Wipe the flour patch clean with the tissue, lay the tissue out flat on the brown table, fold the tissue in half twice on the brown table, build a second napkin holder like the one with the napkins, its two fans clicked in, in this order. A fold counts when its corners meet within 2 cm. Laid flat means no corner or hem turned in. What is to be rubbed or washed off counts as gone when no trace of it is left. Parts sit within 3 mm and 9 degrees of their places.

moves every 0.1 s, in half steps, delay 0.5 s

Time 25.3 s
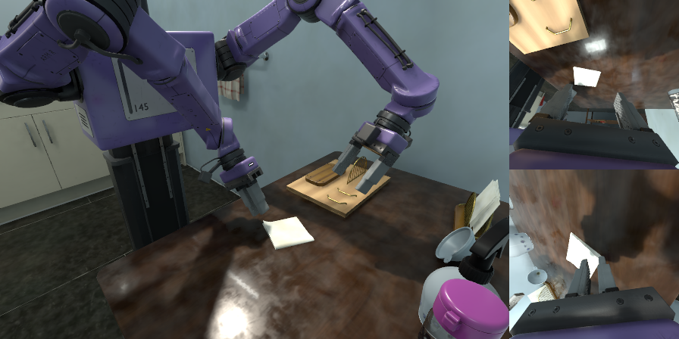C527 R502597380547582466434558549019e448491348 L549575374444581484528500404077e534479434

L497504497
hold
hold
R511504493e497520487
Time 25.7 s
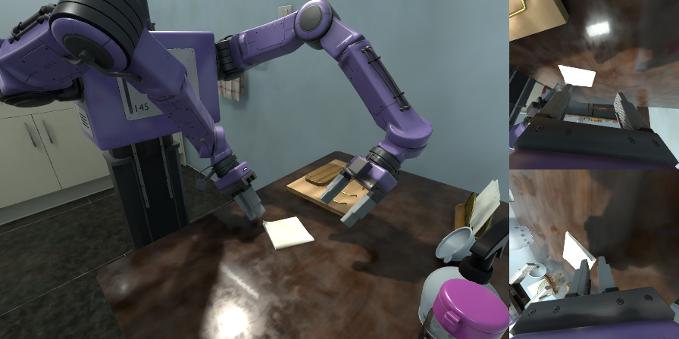C527 R501601381553578466435563542019e450496346 L541588366433572481528500404077e538494428

R523508485501502498500e492530472
R528510482e492534472
R525506482
R516502490498500499500
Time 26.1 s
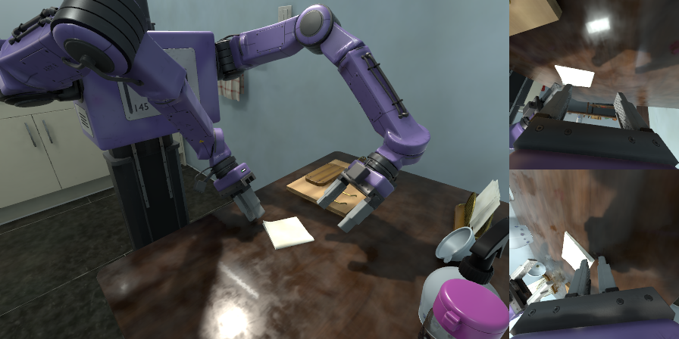C527 R500601381553577466435563542019e450498346 L540590365432570480529500404077e539497427

R508502494
hold
R501502498500500500482
hold
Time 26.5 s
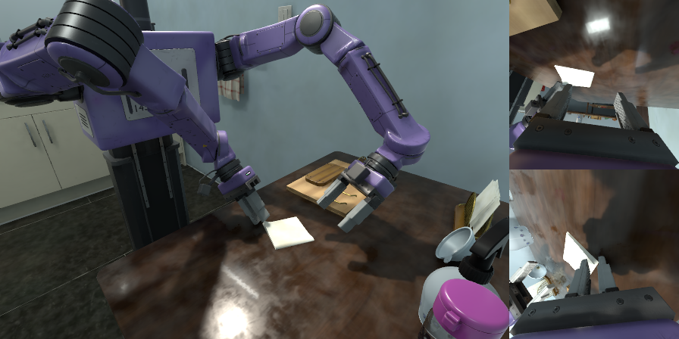C527 R504603379553577466436563543019e449502343 L540590365432571480529500404077e539497427

hold
hold
hold
hold
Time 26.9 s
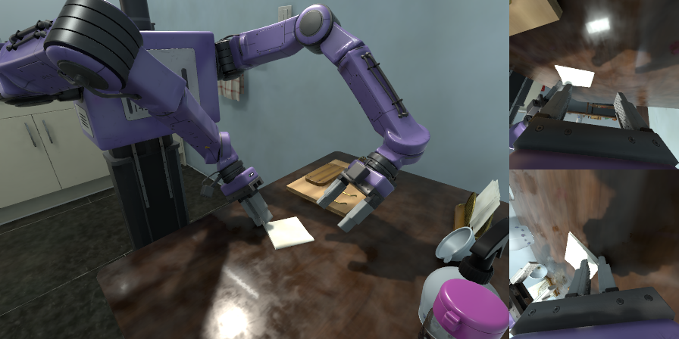C527 R505603378554577465436564542018e449503342 L540590365432571480529500404077e539497427

R499488502508504499500
R499476502518508497500
R501464496529512496500
R503460490538514495500
R505456481545518493500
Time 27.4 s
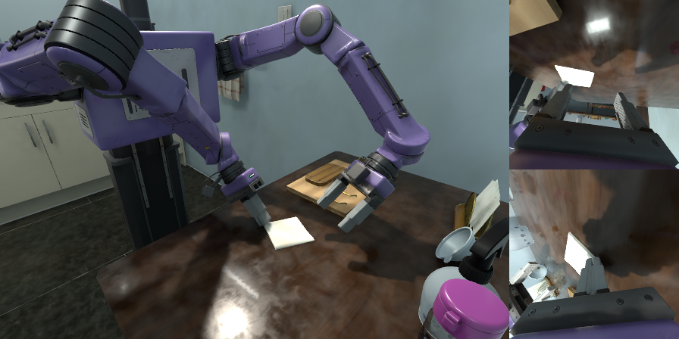C527 R505603378554577465436564542002e449503342 L540590365432571480529500404077e539497427

R508456475548520492500
R510456469549520491500e420502427
R511458465552520491500
R512462460552520491500
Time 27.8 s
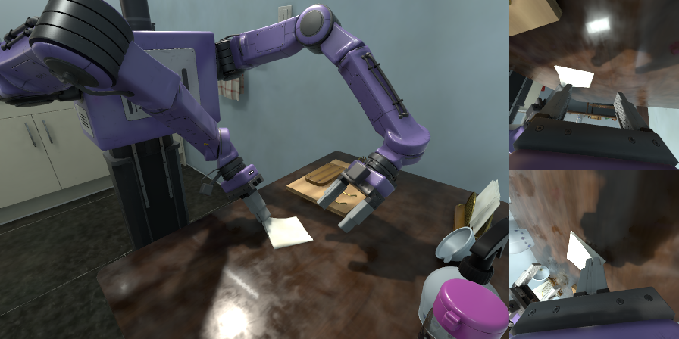C527 R505600378553579470438561550002e446501339 L541590365432571480529500404077e539497427

R511464458552522491500
R511470455552520491500
R512474453550520492500
R512476453548520492500
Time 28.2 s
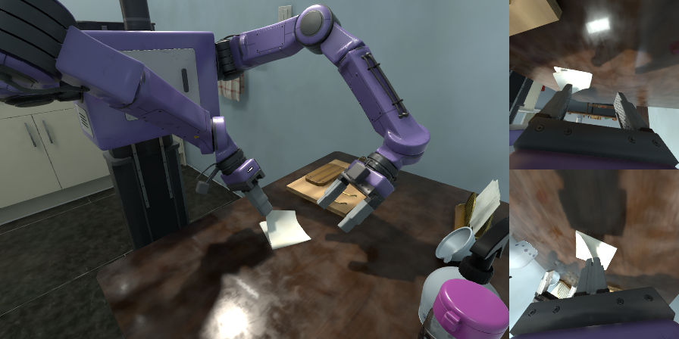C527 R506592374554583486448546571002e434498327 L541590365432571480529500404077e539497427

R513474456543518491500
R509472466531512494500
R506470477
R504470485
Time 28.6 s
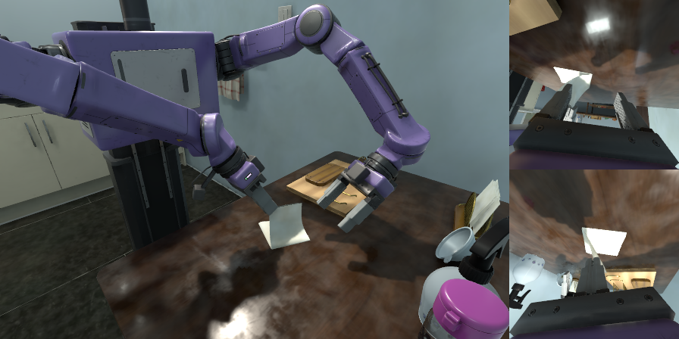C527 R508586367559581505460524589002e420501317 L540590365432571480529500404077e539497427

R504474493
R501484496
hold
hold
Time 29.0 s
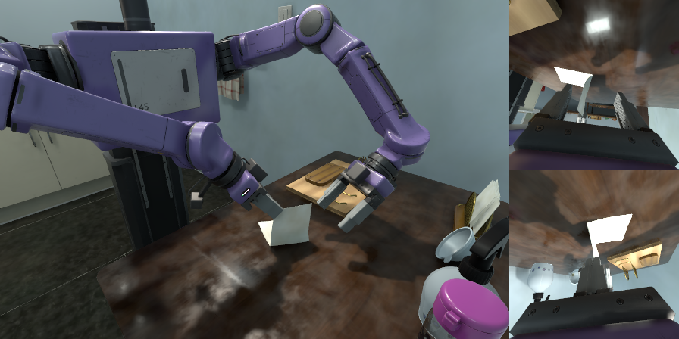C527 R510581359563575519470501596002e410502313 L540590365432571480529500404077e539497427

hold
hold
hold
hold
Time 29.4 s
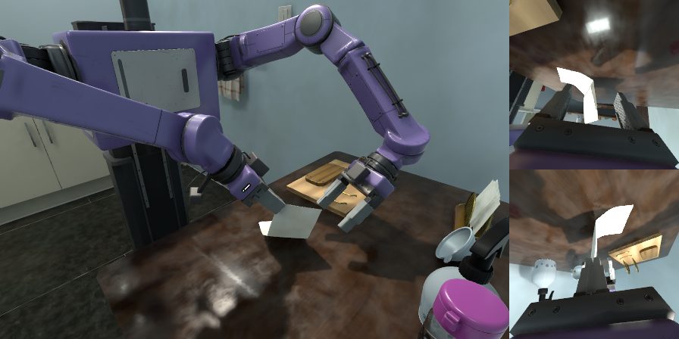C527 R511577357564574520471499596002e408499313 L541590365432571480529500404077e539497427

hold
hold
hold
hold
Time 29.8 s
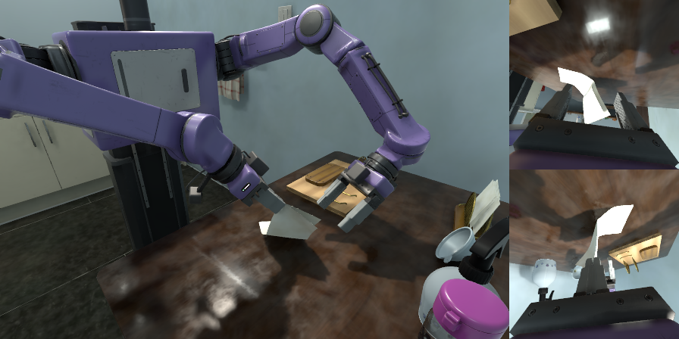C527 R511577357564574520471499596002e408498313 L540590365432571480529500404077e539497427

hold
hold
hold
hold
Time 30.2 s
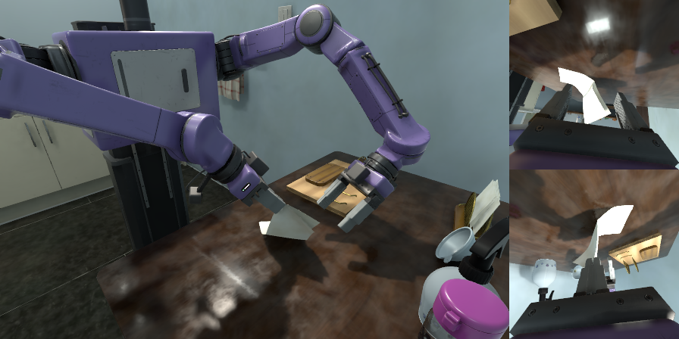C527 R511577357564574520471499596002e408499313 L540590365432571480529500404077e539497427

hold
L500500500500498500485
L493506502500486500500
L488512505499472502477
L480520509497456503500
L477524509497446503487
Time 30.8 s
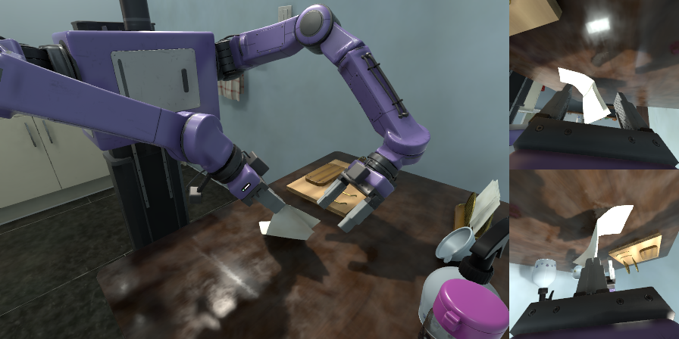C527 R511577357564574520471499596002e408499313 L540590365432571480529500404077e539497427

L471528507497440503500
L467528502497440503500
L467526496499448502500
L471522492500458500500e510496526
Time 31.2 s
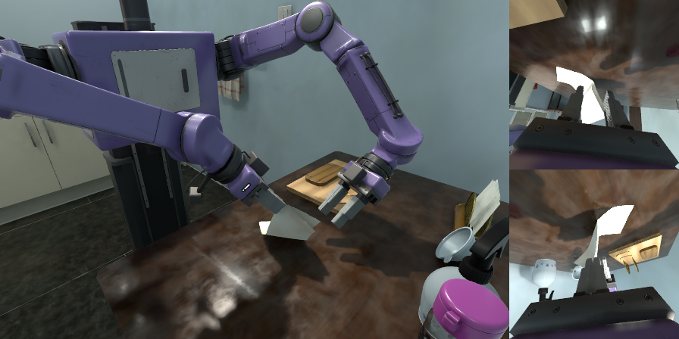C527 R511577357564574520471499596002e408499313 L539591366434570473539500408039e539495429

L481514492500474500500
hold
hold
hold
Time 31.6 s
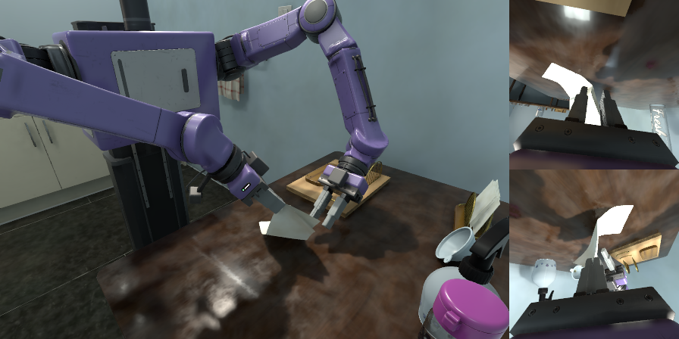C527 R511577357564574520471499596002e408499313 L534596366447568450568500427025e542491437

hold
L493500496
L485502493
L481502492
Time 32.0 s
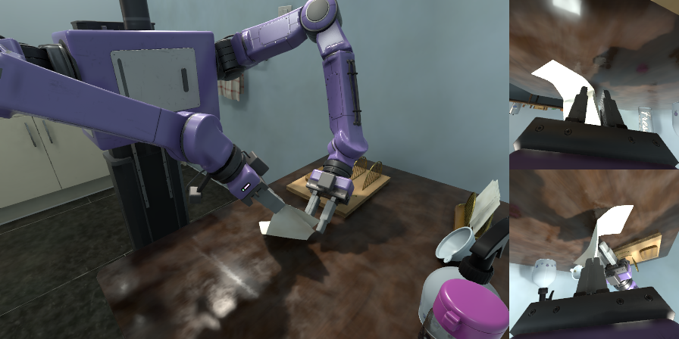C527 R511577357564574520471499596002e408498313 L531598365455568443578500438025e543491441

L482502493
L484500494
L485500496501500498493
L490500497
L497500495500500500494
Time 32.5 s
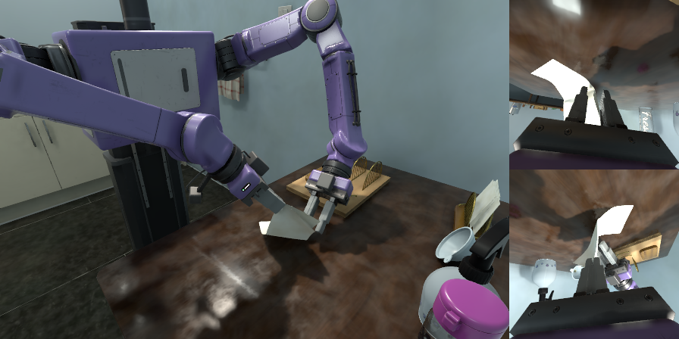C527 R511577357564574520471499596002e408498313 L530598365455568443578500438025e543491441

L502500494
L508500494500500500495
L508500494
L507500495500500500495
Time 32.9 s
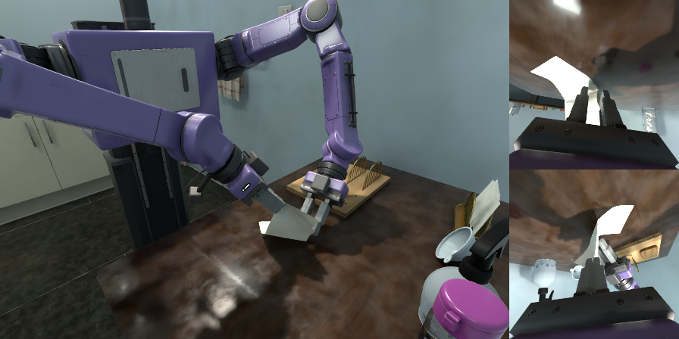C527 R511577357564574520471499596002e408498313 L527599364455568443578500438018e543491440

L507500495
L507500495
hold
hold
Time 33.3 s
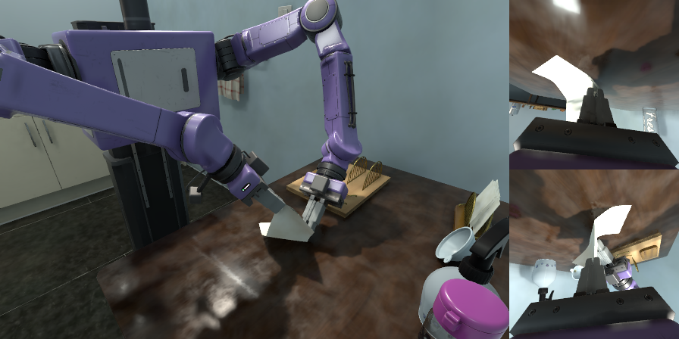C527 R511577357564574520471499596002e408498313 L527599363455568443578500438005e543491439

hold
hold
L500498503500508500500
L501498506500516500500
